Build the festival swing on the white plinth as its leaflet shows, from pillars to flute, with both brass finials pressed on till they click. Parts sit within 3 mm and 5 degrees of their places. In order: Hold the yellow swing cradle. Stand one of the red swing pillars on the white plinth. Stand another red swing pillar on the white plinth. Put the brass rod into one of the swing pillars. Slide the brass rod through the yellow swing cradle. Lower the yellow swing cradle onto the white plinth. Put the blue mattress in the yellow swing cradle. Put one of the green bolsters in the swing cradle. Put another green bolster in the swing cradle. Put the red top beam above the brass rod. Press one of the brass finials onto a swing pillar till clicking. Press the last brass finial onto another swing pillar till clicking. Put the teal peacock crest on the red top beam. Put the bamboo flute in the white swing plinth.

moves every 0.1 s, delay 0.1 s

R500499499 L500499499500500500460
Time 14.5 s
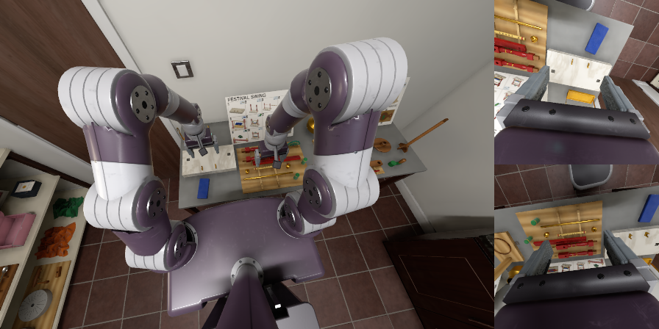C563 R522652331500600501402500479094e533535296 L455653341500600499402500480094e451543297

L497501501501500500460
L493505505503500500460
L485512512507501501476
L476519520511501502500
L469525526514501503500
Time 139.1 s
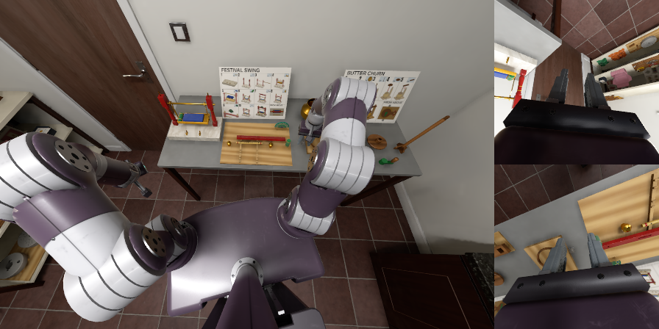C563 R568674374500600499401500517040e555569326 L385654314459584535421486440033e433546268

R483514540501492500500 L493493439492487489500
R485513533502493500500 L493495438493486488500
R489516525502494500500 L493495437494486488500e498487484
R492520519501496500500 L494496436494486487500e494488487
R496519510 L495497436494486487500
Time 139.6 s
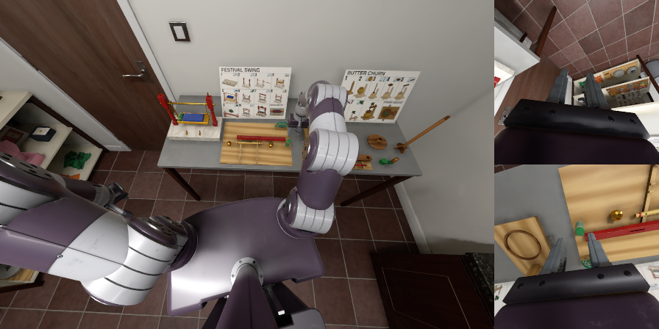C563 R561682391500600499400500505040e552582338 L383650284472594518434495425033e435539258

R499515504 L495496436494486487500
R500509500 L495496436493487487500
L495495437493487487500
L496495441493487488500
L497495448494488489500
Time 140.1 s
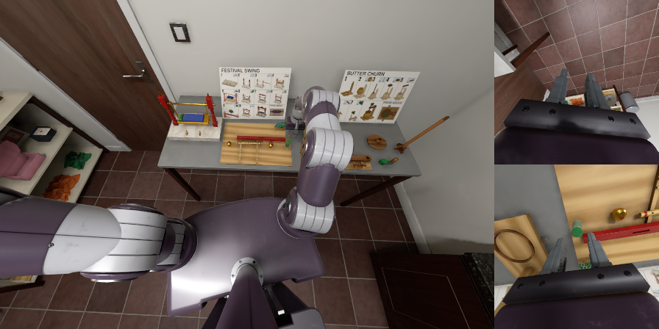C563 R560688392500600499400500505040e552586339 L381648256490599506451501413033e430537253

L498496461495491492500
L499497475496495495500
L500498487497497497500
L500499495498499499500
hold
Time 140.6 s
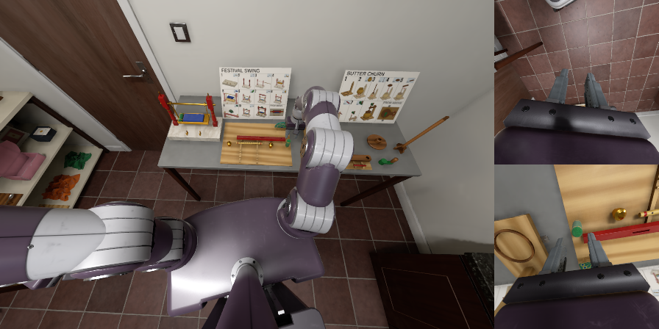C563 R560687392500600500400500505040e552586339 L380647242500600500461500408033e424537249

hold
hold
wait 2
R500499498
hold
hold
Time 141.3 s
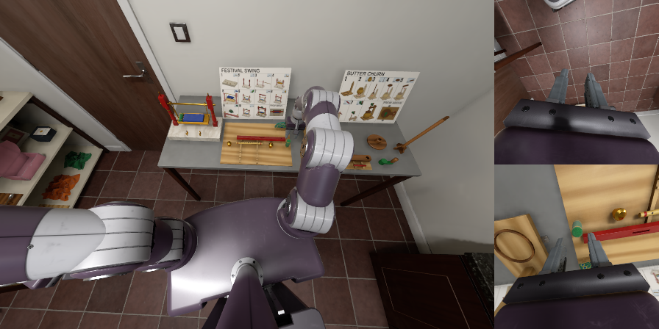C563 R560687392500600500400500505040e552586339 L380647242500600499461500408033e424537249

hold
R500505502500499500500
R500512505
R500519505
R500522503501500501500
R500521501
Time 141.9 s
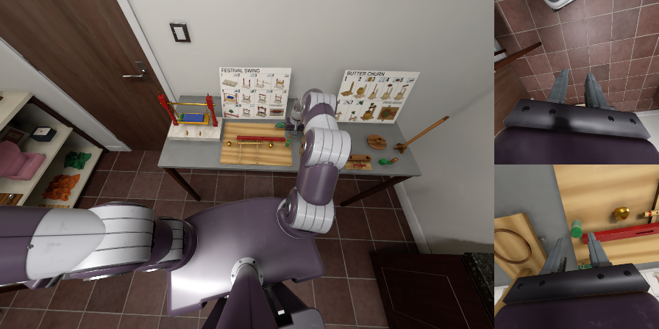C563 R560693393500600499400500504040e552593342 L380647242500600500461500408033e424537249

R500515499
R500507499
R500502499
hold
hold
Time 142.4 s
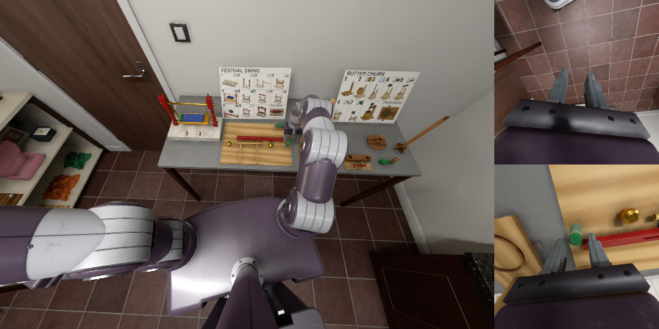C563 R560699394499600500400499504040e553596342 L380647242500600499461500408033e424537249

R500499499500500500460
hold
hold
hold
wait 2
R501493499
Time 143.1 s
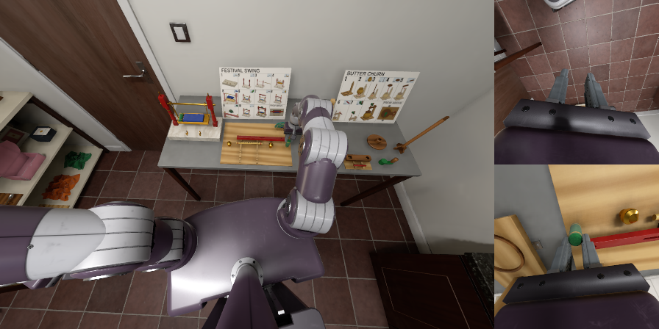C563 R560699394499600500400499504023e552596342 L380647242500600499461500408033e424537249

R501487499
R500477500
R500472500
R500474499
R500482499
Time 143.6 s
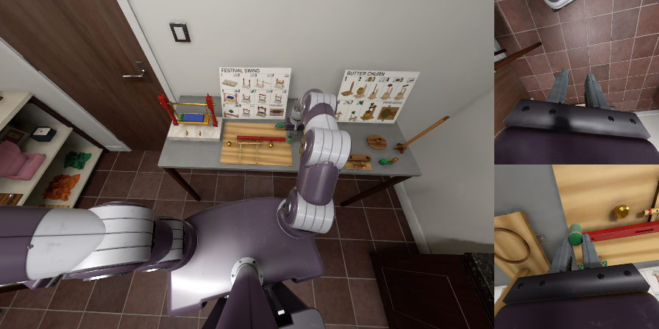C563 R560690394499600501400499504023e552590341 L380647242500600499461500408033e424537249

R500491499
hold
hold
hold
B499507496
B497519489
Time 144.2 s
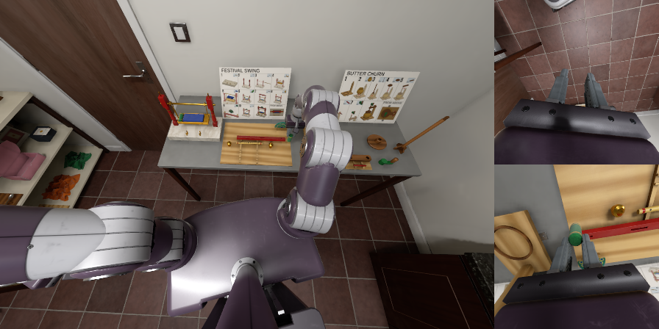C563 R560687394499600500400499504023e552587340 L380647242500600499461500408033e424537249

B496532480
B494544473
B493554468
B493560464
R500499499 B493563461
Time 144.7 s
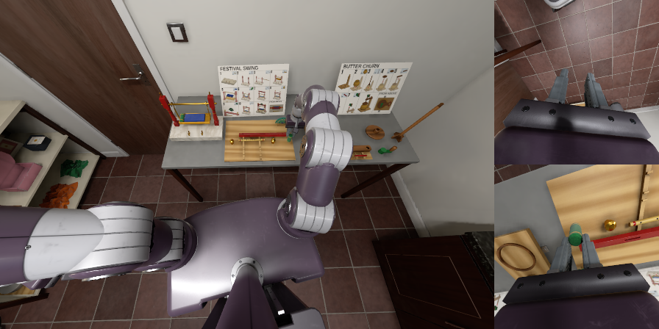C563 R559686394499600500400499504023e550586338 L379647242500600500461500408033e420537249

B493564460
B493562462
B493556466
B494547471
B496536478
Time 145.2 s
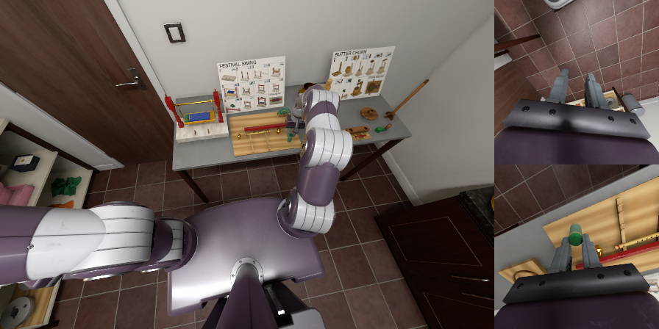C563 R561686394500600500400500504023e552587339 L380647243500600500461500408033e424537249

B497524486
B498511494
R503501501500500500500
hold
hold
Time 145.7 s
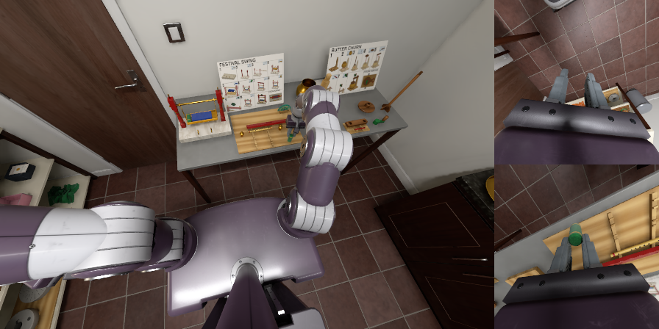C563 R561687394500600500400500504023e553587340 L381647243500600499461500408033e426537249

hold
hold
hold
hold
hold
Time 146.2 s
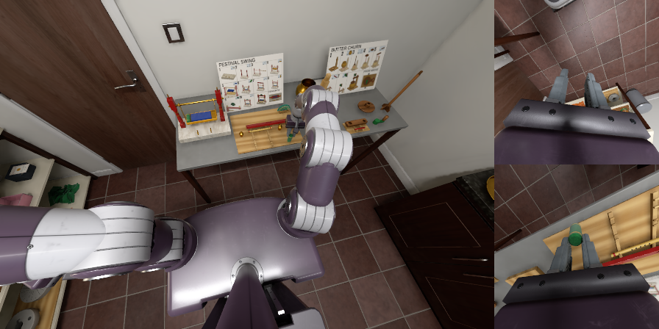C563 R560687394500600500400500504023e552587340 L380647242500600500461500408033e425537249

R495499500502500500500
R486498501505499500500
R473497503510498501500
R463496505514498501500
R455496506517498502500
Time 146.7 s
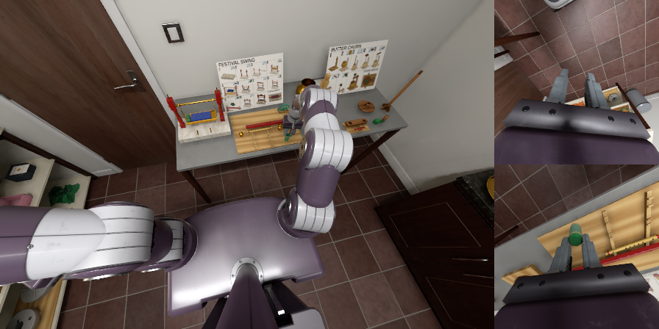C563 R552686395499599510400499502023e546582337 L380647242500600499461499408033e424537249

R451495507519497502500
R450495507520497502500
R450495507519497502500
R452495507518497502500e475493498 Le500501500
R457495506516497502500
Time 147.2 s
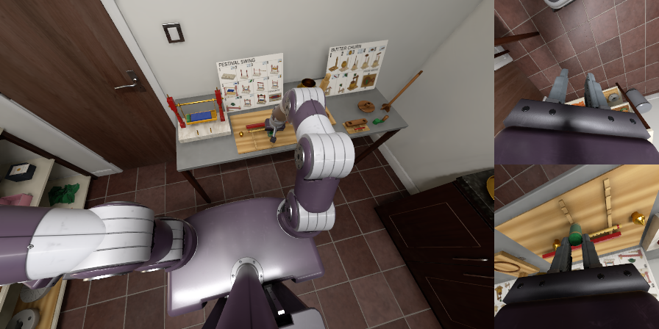C563 R527684399495591542400496497023e533577332 L380647242500600499461500408033e425537249

R458495506516497501500
R453494507518497501500
R450493507519497501500
R449493506519497502500
R449493506520496502500
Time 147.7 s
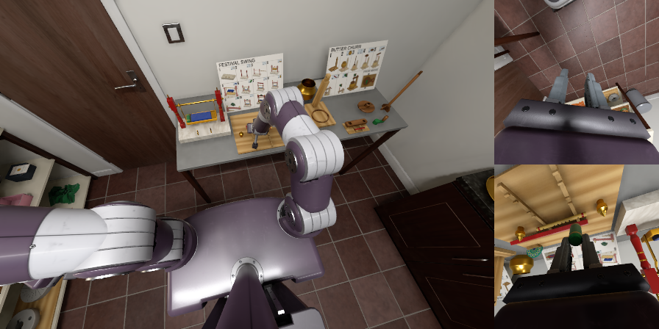C563 R503682402491573567401496490023e518580331 L380647242500600499461500408033e425538249

R449493506520496502500
R449493506520496502500
R449493506520497502500
R449492505520497502500
R449492505520496501500
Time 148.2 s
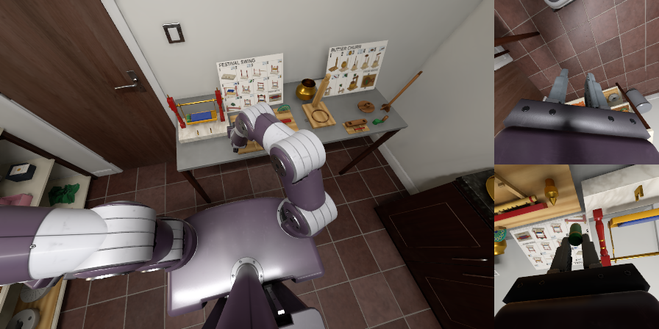C563 R476678405485546587401497484023e502593327 L380647242500600499461500408033e425538249

R452494508519496501500
R458498515516497501500
R468502522511497501500
R481507528505498501500
R490509529502499501500
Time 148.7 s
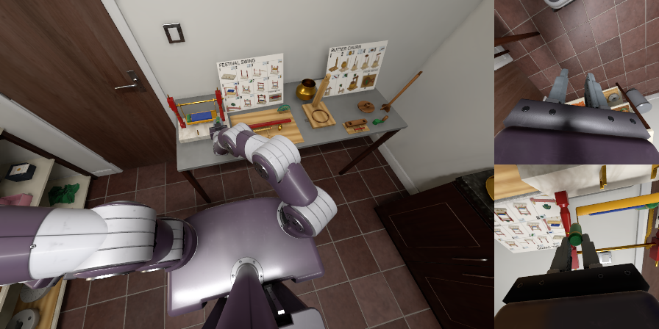C563 R455677413480521596402501479023e494612327 L380647242500600500461500408033e426538249

R496508523
R498504514
R500501505
hold
hold
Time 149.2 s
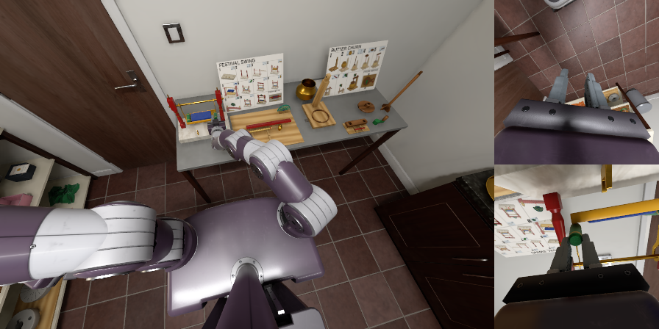C563 R452680422480520596402501479023e494619330 L380647242500600500461500408033e425538249

hold
hold
hold
R502500501
hold
hold
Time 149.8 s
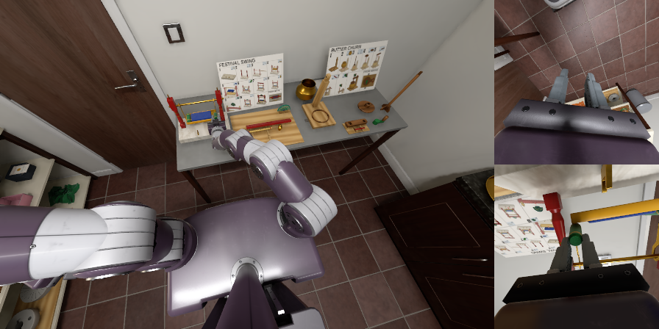C563 R452680422479520596402501479023e495619330 L380647242500600500461500408033e425538249

hold
R500498499501500500500
R498497499502499501500
R496495499503499502500
R495493499505499503500
R495493499505499502500
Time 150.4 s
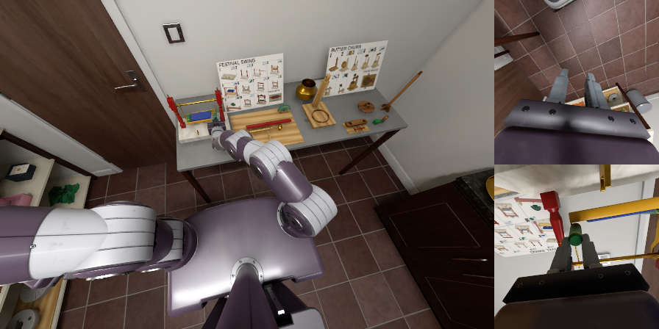C563 R451680422478516596402500478023e494621329 L380647242500600499461500408033e425538249

R496494499504499502500
hold
hold
hold
hold
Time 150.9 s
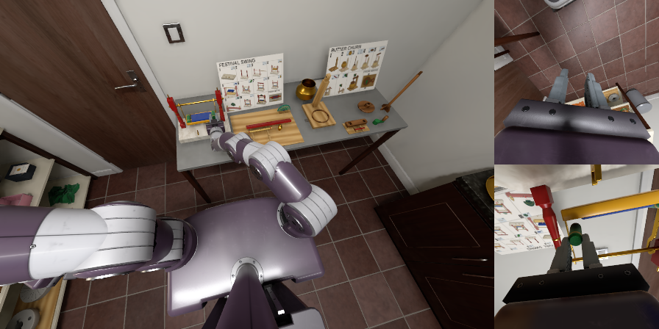C563 R449678422477512597403498477023e494622329 L380647242500600499461500408033e425538249

hold
R501498499
hold
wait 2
R501498498499500500500
R501498497497499499500
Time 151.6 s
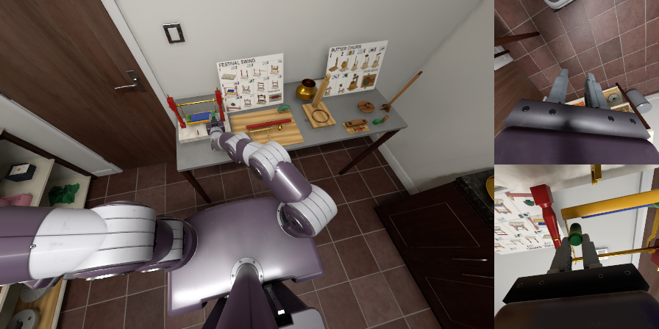C563 R449678422477512597403498477023e494622329 L380647242500600499461500408033e425538249

R501497496496499499500
R501497496496500499500
hold
R501499499499500500500
hold
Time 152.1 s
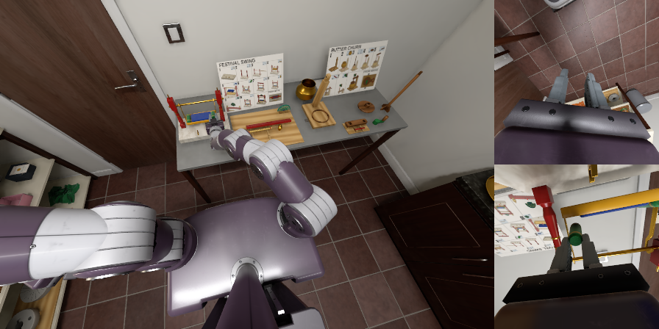C563 R449677420477517596403499476023e494617329 L380647242500600499461500408033e425538249

hold
R500500504
R499501510
R498504515499500500500
R498505517498500500500
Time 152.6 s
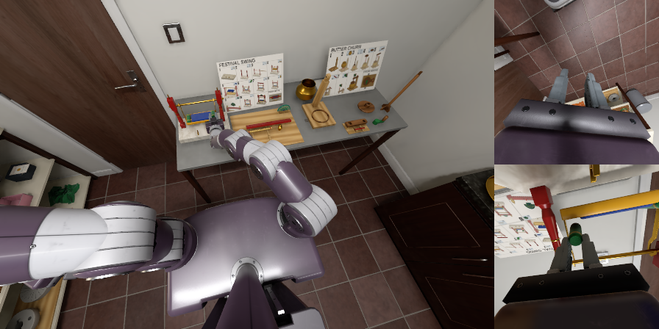C563 R448678425477518596403499476023e494621330 L380647242500600500461500408033e425538249

R498507514
R499507510
R500507505
R501505502
R501503500
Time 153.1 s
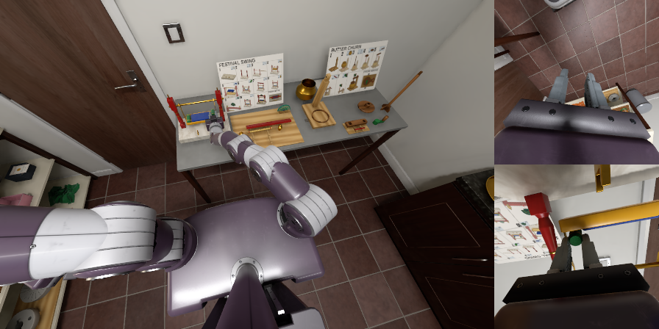C563 R447682430477519595403498477023e495629331 L380647242500600500461500408033e425538249

R501500500
hold
hold
R502499499500500500510
R501499499500500500509
R501499499
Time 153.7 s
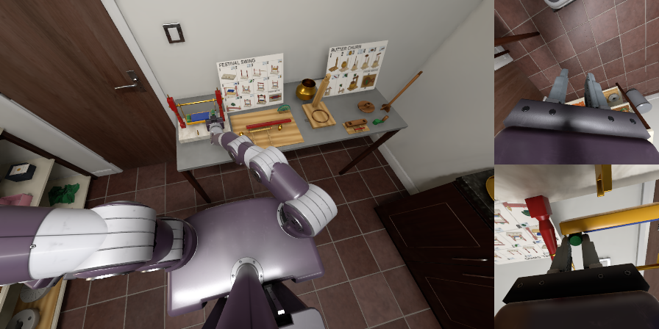C563 R447682430477519595403498476033e495630331 L380647242500600499461500408033e425538249

hold
hold
hold
R502498496
R503497492
R505495484
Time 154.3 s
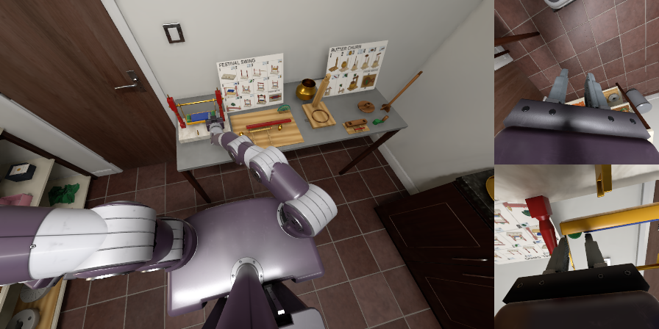C563 R447682429476519595403499476032e495628331 L380647242500600499461500408033e425538249

R507494476
R507493475
R506495480
R504497487
R503498494
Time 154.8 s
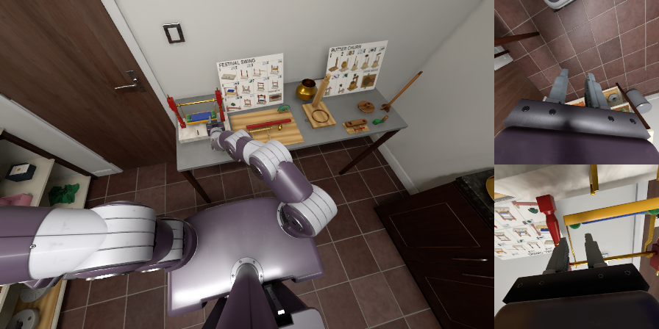C563 R450680419476519595403498476032e494618328 L380647242500600499461500408033e425538249

hold
hold
hold
R506499496499499500514
R513499491498498500500
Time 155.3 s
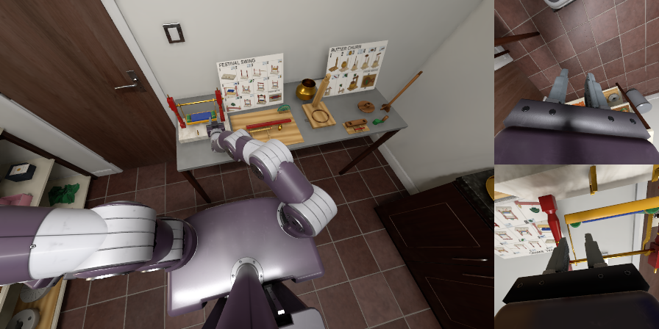C563 R451680417476520595403498476046e494617328 L380647242500600499461500408033e425538249

R524499484497496499500
R534500478496494499500
R542500474495492499500
R545500471494491499500
R546501469493491499500
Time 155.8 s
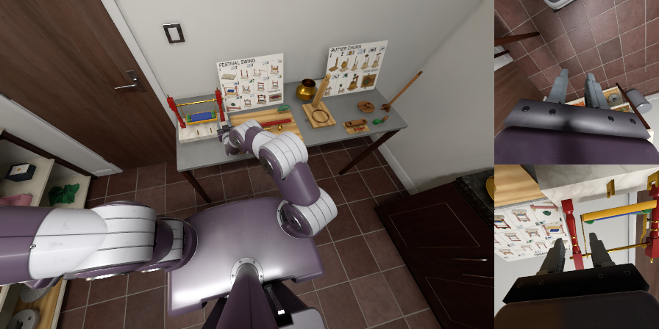C563 R468680406466528590406498465046e505603329 L380647242500600499461500408033e425538249

R546501469493491499500
R546501469493491499500
R547501469494491499500
R547501468494490499500
R546501468494490499500
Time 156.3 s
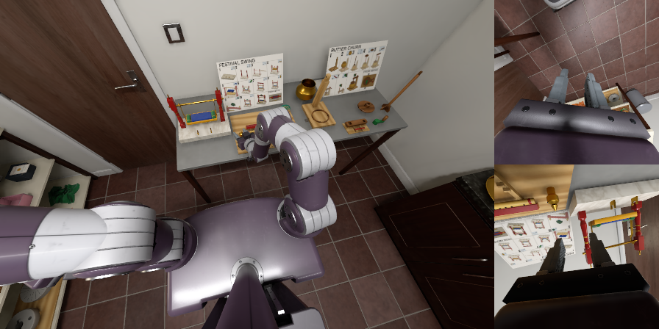C563 R489681392454538580412496452046e520594330 L380647242500600500461500408033e425538249

R546501469493491498500
R546501469493491498500
R546501469494490497500
R547501468494490496500
R547501468493490495500
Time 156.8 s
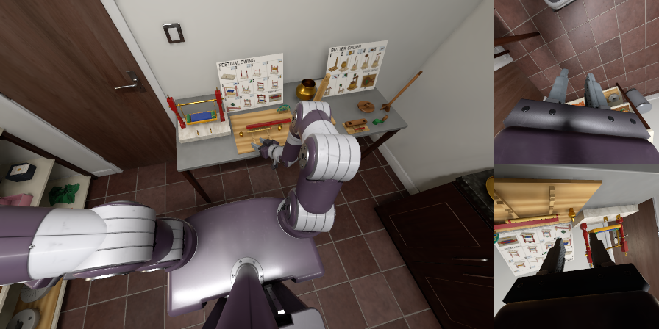C563 R513682376444549567421494439046e544586329 L380647242500600500461500408033e425538249

R547501468493490494500
R547502469494490493500
R548502469494490492500
R548502468494490491500
R549502468494490490500
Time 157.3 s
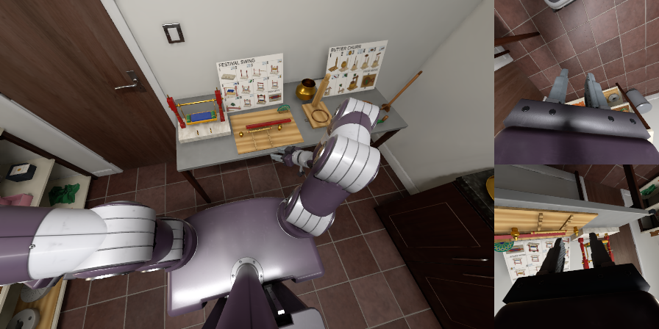C563 R540683358441564549433496425046e570578320 L380647242500600500461500408033e424538249

R549502468494490489500
R549502468493490488500
R549502469493490488500
R549503469494490488500
R549503468494490488500
